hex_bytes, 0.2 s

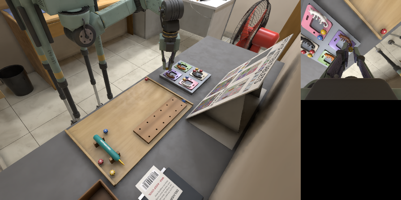R 96 453 662, 3 100 0, -100 3 2, 14. Base. Camera 520, 2 72 69, 100 -3 0

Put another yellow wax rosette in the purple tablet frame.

76C7A482F81481C789EAE800800800
